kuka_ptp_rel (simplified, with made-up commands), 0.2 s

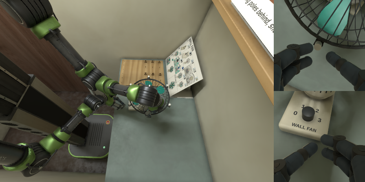R joints -57 -14 105 0 -45 108, 386 91 74, 73 1 -68, 26 -93 27, 4, tips 0 -11 146, 12 10 147, -12 10 147. L joints -29 25 91 -27 -92 -134, 578 -16 211, -9 -4 -100, 92 38 -10, 20, tips 0 19 145, 12 -18 146, -12 -18 147. Torso joints 708. Base. Camera 498 -269 877, -1 51 -86, 100 3 0

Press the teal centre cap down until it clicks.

R: GRIP(4.8)
L: PTP_REL {A1 0.04, A2 1.05, A3 1.73, A4 -0.07, A5 -2.47, A6 -1.28}
L: GRIP(19.7)
